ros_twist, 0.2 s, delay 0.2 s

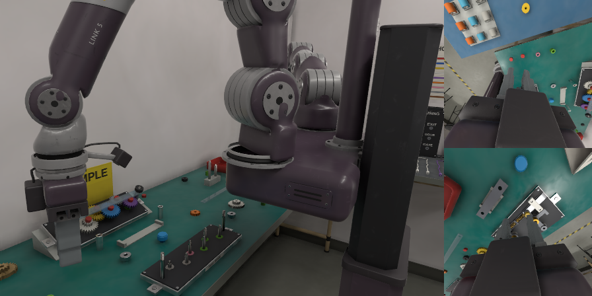R 312 -624 92, 0 0 -100, -61 -79 0, 37. L 237 453 177, 0 0 -100, 89 -45 0, 20. Base. Camera -172 703 450, 50 -83 -24, -85 -52 4

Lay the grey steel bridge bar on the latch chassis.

right_twist: {linear: {x: 0.130, y: 0.037, z: -0.043}, angular: {x: 0.00, y: -0.01, z: -1.68}}
right_gripper: {position: 0.037}
left_twist: {linear: {x: 0.000, y: 0.000, z: 0.000}, angular: {x: 0.00, y: 0.00, z: 0.00}}
left_gripper: {position: 0.020}
cmd_vel: {linear: {x: 0.000, y: 0.000}, angular: {z: 0.00}}
